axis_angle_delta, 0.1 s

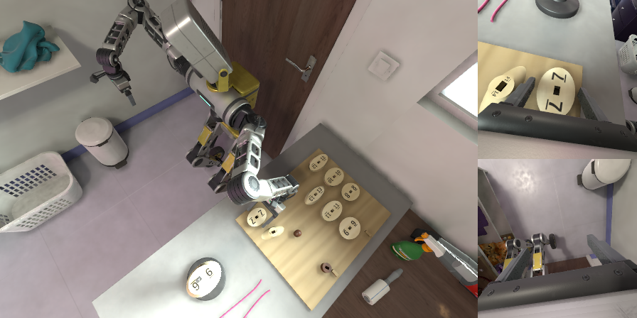R 327 -332 962, 0 0 -100, 0 -100 0, 110. L 206 470 830, 71 0 -70, 0 -100 0, 83. Base. Camera 477 542 1827, -35 -30 -89, -75 66 8

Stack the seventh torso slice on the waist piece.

right position: 0.0 0.0 0.0
left position: -0.1 0.0 -0.3; rotation: 0.14 0.95 0.26 0.1
base: 0.0 0.0 0.0
